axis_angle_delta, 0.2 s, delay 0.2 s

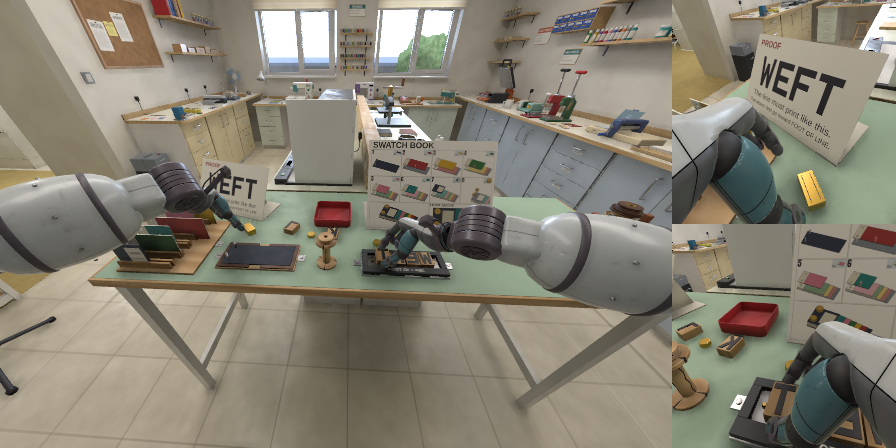R 678 -202 41, 10 54 -83, 98 -18 1, 27, tips 22 25 153, 22 89 154, 9 56 78. L 864 247 67, 24 -35 -91, -82 -57 0, 49, tips 21 -10 153, 21 -105 155, 9 -54 93. Camera 238 -10 477, 80 -10 -59, -12 -99 0

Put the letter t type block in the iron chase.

right position: 0.0 0.0 -0.3; gripper: 1.2; thumb: 0.1 1.5 -0.3; index: 0.2 -1.5 -0.3; middle: 0.0 0.0 0.0
left position: 0.0 0.0 0.0; gripper: 4.9; thumb: 0.0 -0.1 0.0; index: 0.0 0.0 0.0; middle: 0.0 0.0 0.0
